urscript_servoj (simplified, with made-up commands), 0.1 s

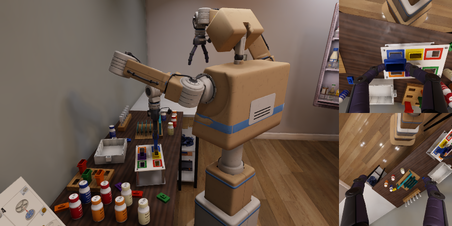R joints 159 -10 -146 67 -67 85 58, 380 -136 513, 2 0 -100, 0 100 0, 126, tips 0 -74 146, 0 74 147. L joints 113 33 -119 125 -66 7 147, 318 236 177, 0 0 -100, -84 54 0, 41, tips 0 28 146, 0 -29 147. Torso joints 608. Base. Camera -544 837 683, 73 -59 -35, -63 -78 -1
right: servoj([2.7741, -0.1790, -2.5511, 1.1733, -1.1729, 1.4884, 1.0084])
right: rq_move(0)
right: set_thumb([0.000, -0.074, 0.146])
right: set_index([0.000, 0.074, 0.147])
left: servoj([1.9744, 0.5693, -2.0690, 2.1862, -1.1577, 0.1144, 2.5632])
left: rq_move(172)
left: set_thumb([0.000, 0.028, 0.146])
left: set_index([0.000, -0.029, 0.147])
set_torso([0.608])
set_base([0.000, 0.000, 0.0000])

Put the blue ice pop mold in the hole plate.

left: servoj([1.9705, 0.5759, -2.0703, 2.1926, -1.1539, 0.1017, 2.5666])
left: rq_move(202)
left: set_thumb([0.000, 0.016, 0.142])
left: set_index([0.000, -0.009, 0.141])
set_base([0.000, 0.000, -0.0001])
